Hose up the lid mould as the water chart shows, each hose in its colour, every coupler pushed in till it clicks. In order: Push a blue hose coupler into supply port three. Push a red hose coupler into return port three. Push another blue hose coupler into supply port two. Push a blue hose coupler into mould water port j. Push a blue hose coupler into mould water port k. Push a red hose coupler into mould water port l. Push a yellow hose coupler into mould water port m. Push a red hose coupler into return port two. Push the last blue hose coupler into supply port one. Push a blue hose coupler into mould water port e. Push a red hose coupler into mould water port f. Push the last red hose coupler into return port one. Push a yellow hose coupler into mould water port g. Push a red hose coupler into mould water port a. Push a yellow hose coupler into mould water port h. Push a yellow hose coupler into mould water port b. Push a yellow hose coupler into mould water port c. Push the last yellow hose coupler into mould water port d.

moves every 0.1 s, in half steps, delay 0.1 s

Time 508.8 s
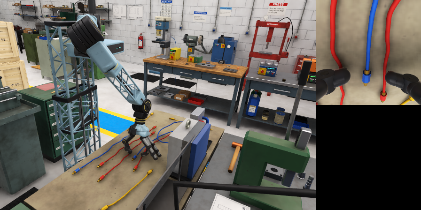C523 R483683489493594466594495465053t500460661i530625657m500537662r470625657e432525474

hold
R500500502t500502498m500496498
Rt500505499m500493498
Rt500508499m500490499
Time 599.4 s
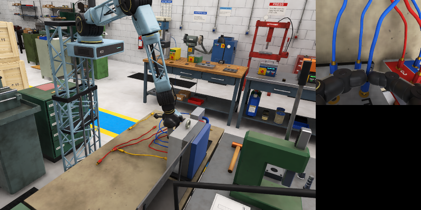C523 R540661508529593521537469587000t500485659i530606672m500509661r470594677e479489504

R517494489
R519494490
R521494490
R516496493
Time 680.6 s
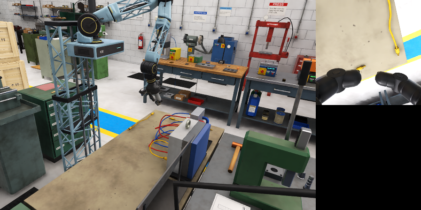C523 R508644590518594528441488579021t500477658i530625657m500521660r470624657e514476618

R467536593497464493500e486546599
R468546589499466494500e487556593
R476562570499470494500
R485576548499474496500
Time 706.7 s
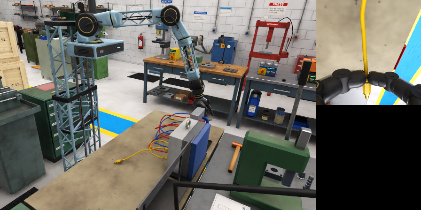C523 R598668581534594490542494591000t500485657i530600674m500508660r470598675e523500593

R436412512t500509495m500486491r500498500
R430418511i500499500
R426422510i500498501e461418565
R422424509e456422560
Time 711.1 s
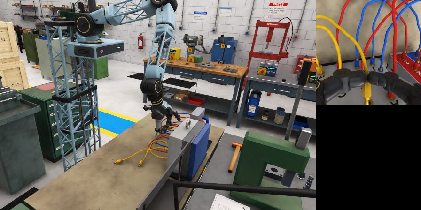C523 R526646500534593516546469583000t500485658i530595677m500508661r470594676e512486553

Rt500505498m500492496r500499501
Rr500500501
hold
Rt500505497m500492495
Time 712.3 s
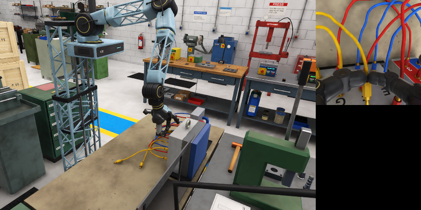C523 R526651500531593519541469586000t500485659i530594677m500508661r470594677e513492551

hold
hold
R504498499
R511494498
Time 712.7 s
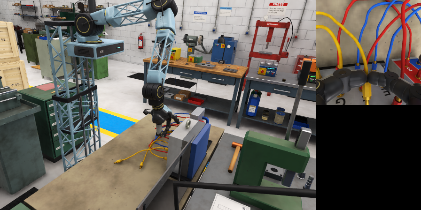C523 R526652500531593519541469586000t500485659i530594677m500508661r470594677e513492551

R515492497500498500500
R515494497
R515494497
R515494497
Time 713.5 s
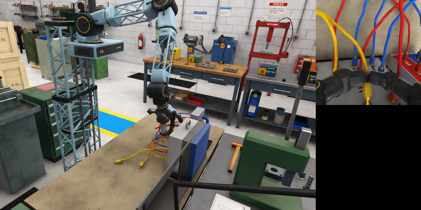C523 R532650499531593519541469586000t500485659i530594677m500508661r470594677e514491552

R507504497
R507502497
R504498499
R502496498
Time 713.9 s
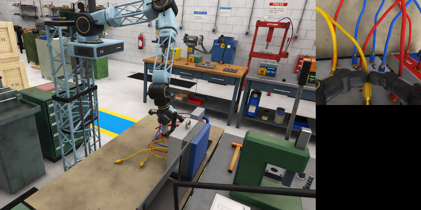C523 R533650498531593519540469586000t500485659i530594677m500508661r470594677e514492552

R500494498
R500494500
R500492500
R502492500
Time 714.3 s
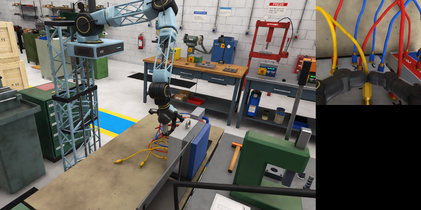C523 R533649498531593519541469586000t500485659i530594677m500508661r470594677e514492552

R502492498i500501500m500491495r500500499
R503492497500498500500t500507496m500490494
R505492497m500488493
R505492497500500500500t500508495m500487492
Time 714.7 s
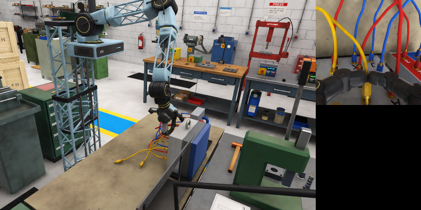C523 R533648498530593519540469586000t500485659i530595677m500508661r470594676e514491553

R505490497t500509495m500485491r500501500
R505490497t500510494m500484490
hold
R507496497
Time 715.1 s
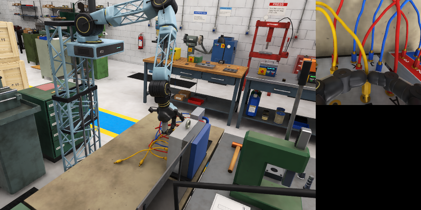C523 R533647498530593519540469586000t500485659i530595677m500508662r470595676e513490553

hold
hold
R507494495
R510492494
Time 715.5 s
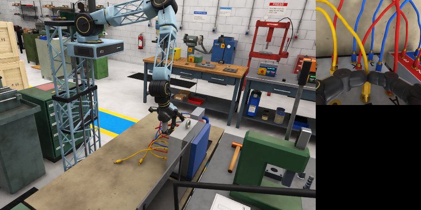C523 R533647498530593519540469586000t500485659i530595677m500508662r470595676e513489553

R512490494
R512490494
hold
hold
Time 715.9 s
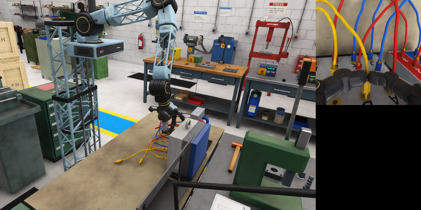C523 R533646498530593519540469586000t500485659i530595677m500508662r470595676e513489553

R513496495
hold
R512496494
R505496497
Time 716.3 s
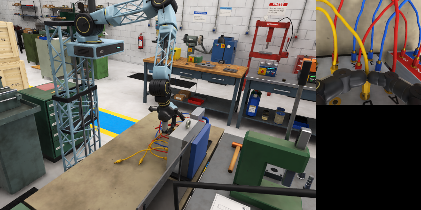C523 R533646498530593519541469586000t500485659i530595677m500508662r470595676e513489553

R500496502
R492498507
R484500509m500486491r500499500
R481502510t500507496i500499500m500490494
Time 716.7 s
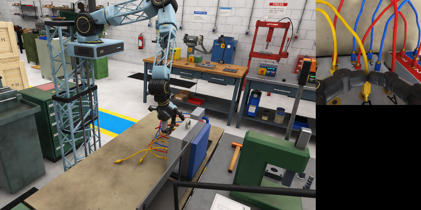C523 R532645499530593519540469586000t500485659i530595677m500508662r470595676e513488554

R482502508t500506497m500491495
R487508505
R487514501
R487516501
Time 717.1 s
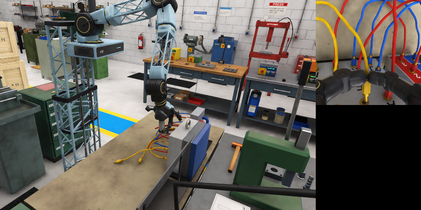C523 R529647500530593519540469586000t500485659i530594677m500508662r470594676e513487553

R487516501
R487516501
R490516500
R497510497e504512501
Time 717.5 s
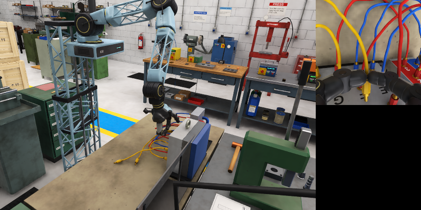C523 R526650500530593519540469586000t500485659i530594677m500508662r470594676e513490551

R503502497
R504498499
hold
R500500500
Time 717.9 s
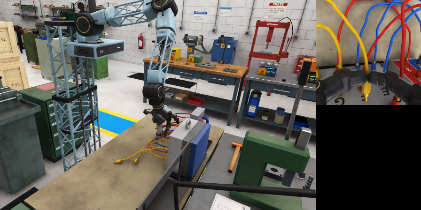C523 R526651500530593519540469586000t500485659i530594677m500508662r470594676e513492551

hold
hold
R506494499
R511488498
R513486497
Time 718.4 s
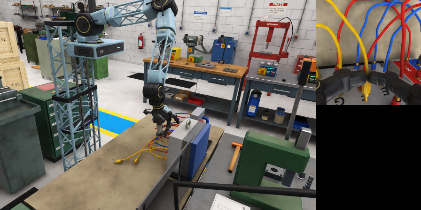C523 R527651500530593519540469586000t500485659i530594677m500508662r470594676e514492552

R513486497
R513486497
R513488497
R511494496
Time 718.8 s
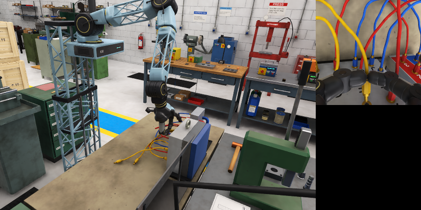C523 R530648499530593519540469586000t500485659i530594677m500508662r470594676e513490553

R509500498
R507504497
R507504497
R507504497
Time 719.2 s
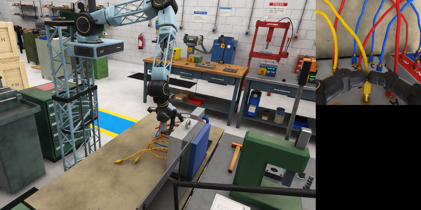C523 R532647499530593519540469586000t500485659i530594677m500508662r470594676e514490553

R507502497
R505498497
R504494499
R502492498
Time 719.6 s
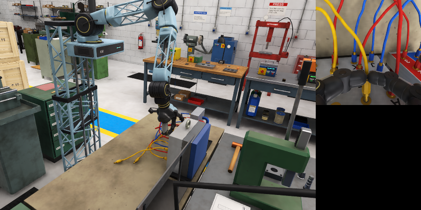C523 R533648498530593519540469586000t500485659i530594677m500508662r470594676e514491553

R502492498t500507496i500501500m500490494r500501500
R502492498m500489493
R505490497t500509495m500487492
Rt500509494m500486491
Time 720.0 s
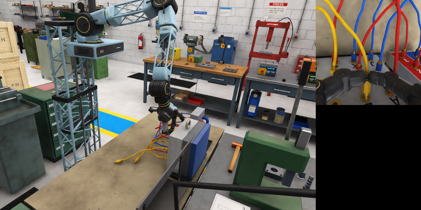C523 R533647498530593519540469586000t500485659i530595677m500508662r470595676e514490553

Rt500510494m500484490
Rt500511493m500483489
hold
hold
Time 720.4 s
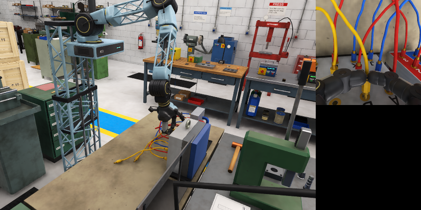C523 R533646498530593519540469586000t500485659i530595677m500508662r470595676e514489553

R507494495
hold
R510492494
R512490494
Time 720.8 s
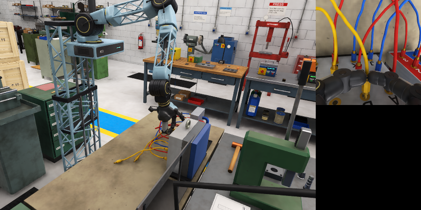C523 R533646498530593520540469586000t500485659i530595677m500508662r470595676e513489553

hold
hold
hold
hold
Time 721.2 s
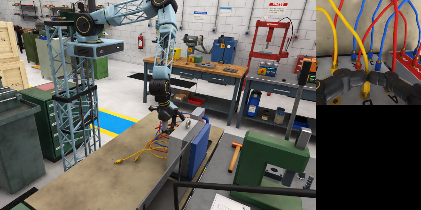C523 R533645498530593520541469586000t500485659i530595677m500508662r470595676e513489554

hold
R505496497
R498496502
R490498506
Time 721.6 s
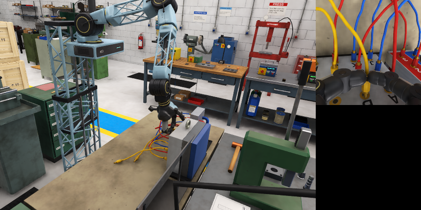C523 R533645498530593520540469586000t500485659i530595677m500508662r470595676e513488554

R484502509t500510494m500485490r500499500
R481502510t500507496i500499500m500489493
R484502509t500506496m500491494
R485506505
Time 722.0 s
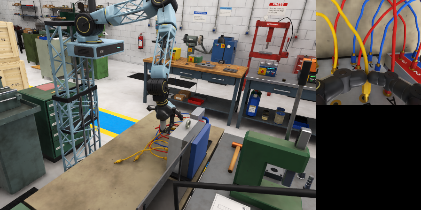C523 R530645500530593519540469586000t500485659i530594677m500508662r470594676e513487554

R481512502
R481514502
R483514502
R494508501
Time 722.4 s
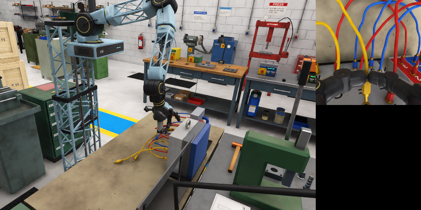C523 R526647500530593519540469586000t500485659i530594677m500508662r470594676e513488552

R503504497
hold
hold
hold
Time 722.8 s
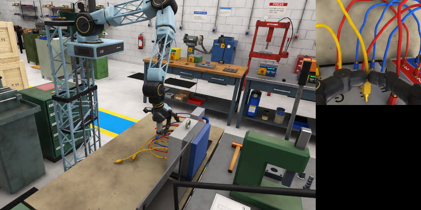C523 R526649500530593519540469586000t500485659i530594677m500508662r470594676e513489552

hold
R507498497
R515496495
R517496496
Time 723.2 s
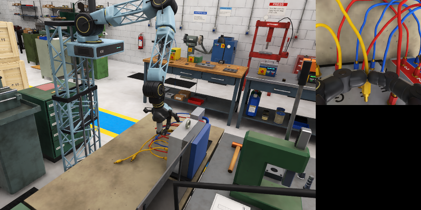C523 R527649500530593519540469586000t500485659i530594677m500508662r470594676e513489552

R515498495500498500500
R515498495
R515498495
R513500497
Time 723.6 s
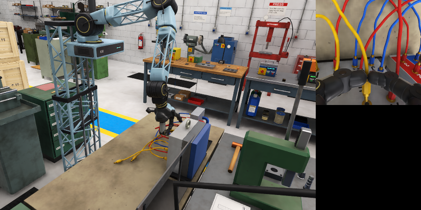C523 R530648499530593520539469587000t500485659i530594677m500508662r470594676e513490552

R509502496
R509502498
R507502497
R507504497
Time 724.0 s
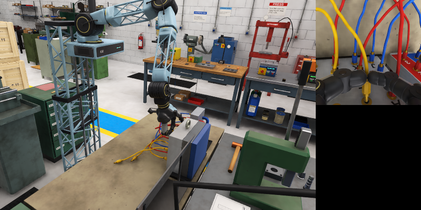C523 R533648498530593520539469587000t500485659i530594677m500508662r470594676e514491552

R505504497
R504502499
R505500497
R505498497t500507496i500501500m500489493r500501500
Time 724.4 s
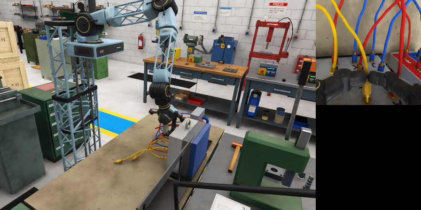C523 R534649498530593520539469587000t500485659i530594677m500508662r470594676e514492552

Rt500508495m500487492
Rt500509495m500486492
Rt500510494m500485490
Rt500511494m500483490
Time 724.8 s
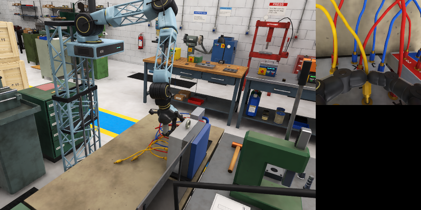C523 R534649498530593520539469587000t500485659i530595677m500508662r470595676e514492552

Rt500511493m500483489
hold
hold
hold
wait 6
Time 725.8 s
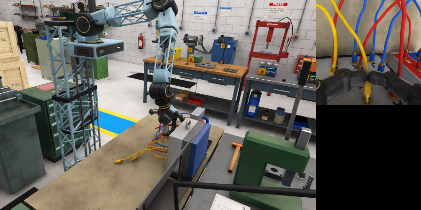C523 R534649498530593520539469587000t500486659i530595677m500509662r470595676e514492552

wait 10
R505494497
R505490497
R505488497
R507486497
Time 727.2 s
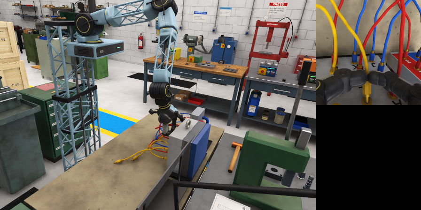C523 R534649498530593520540469587000t500486659i530595677m500508662r470595676e514491552

R507486495
R507486495
R509486496
R510486494
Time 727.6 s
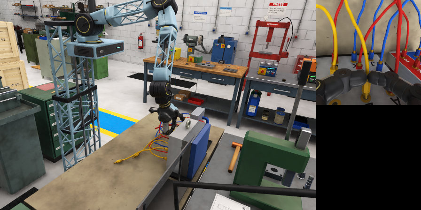C523 R534647498530593520540469586000t500486659i530595677m500508662r470595676e513490553

R512488492
R512492494
R514492493
R518492492
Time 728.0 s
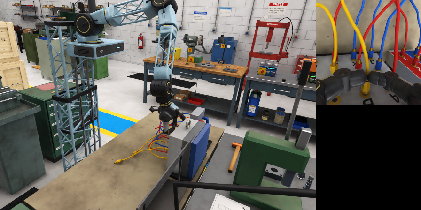C523 R534646497529593520540469586000t500485660i530595677m500508662r470595676e513489553

R519492490
R521492490
R523492489
R520494492
